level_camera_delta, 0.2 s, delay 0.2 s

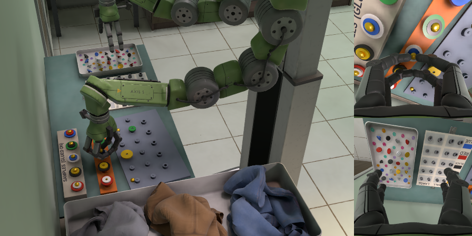R -249 1010 1659, 0 100 0, 38 0 -92, 126, tips 18 -74 147, 18 74 147, -18 74 147, -18 -74 147. L -229 1134 1160, 0 100 0, 67 0 74, 7, tips 18 12 131, 18 -11 131, -18 -6 130, -18 6 130. Base. Camera 1174, 0 65 76, 100 0 0

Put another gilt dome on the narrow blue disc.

R500500500r500500500 L501504500500500500497t500500499i500500500m500501500r500500500 B500500500
